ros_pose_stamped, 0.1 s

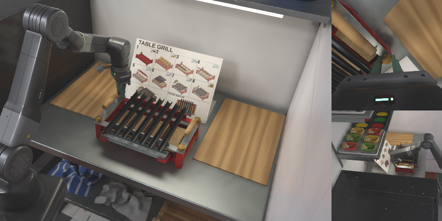R 585 -226 117, 0 0 -100, 79 61 0, 27. Base. Camera -566 -554 982, 78 8 -62, 15 -99 6
pose: {position: {x: 0.5851, y: -0.2260, z: 0.1166}, orientation: {x: 0.442, y: 0.897, z: 0.000, w: 0.001}}
gripper: {position: 0.0269}
base: {forward: 0.0000, left: 0.0000, turn_left: 0.000}

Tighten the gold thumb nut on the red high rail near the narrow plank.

pose: {position: {x: 0.5851, y: -0.2266, z: 0.1167}, orientation: {x: 0.441, y: 0.897, z: 0.000, w: 0.001}}
gripper: {position: 0.0001}
base: {forward: 0.0000, left: -0.0001, turn_left: 0.000}
